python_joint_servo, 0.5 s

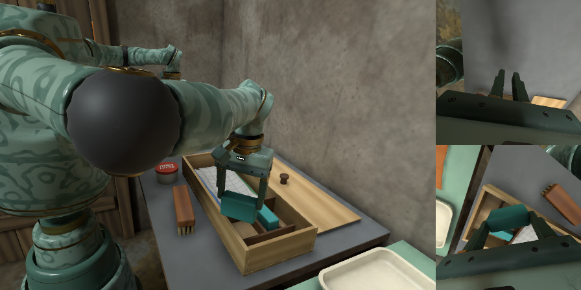R joints 94 63 -96 111 116 -99 31, 441 -311 944, -1 0 -100, -74 67 1, 79. L joints 84 67 -77 126 123 -114 10, 391 289 986, 1 0 -100, 100 8 1, 16. Torso joints 327. Base. Camera 242 -729 1263, 30 87 -39, 95 -31 3
right.servo_j([1.642, 1.100, -1.676, 1.941, 2.032, -1.732, 0.541])
right.gripper.move(0.079)
left.servo_j([1.472, 1.172, -1.351, 2.193, 2.154, -1.984, 0.172])
left.gripper.move(0.016)
torso.move(0.327)
base.move(0.000, 0.000, 0.000)

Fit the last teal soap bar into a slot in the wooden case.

right.servo_j([1.676, 0.960, -1.706, 1.767, 2.058, -1.715, 0.757])
right.gripper.move(0.074)
left.servo_j([1.471, 1.173, -1.351, 2.193, 2.153, -1.983, 0.171])
